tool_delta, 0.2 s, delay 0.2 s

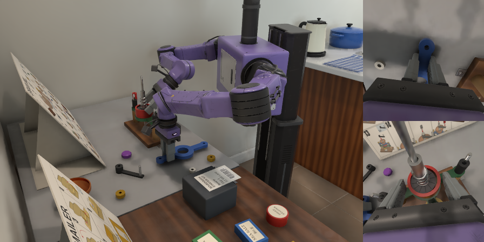R -153 489 1143, -73 64 -24, -31 0 95, 82. L -59 588 924, -1 100 0, -53 0 85, 24. Base. Camera 613, -1 44 90, 100 2 0

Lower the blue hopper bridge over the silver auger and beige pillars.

R509522418498494502500 L500518402500499468476 B500500500
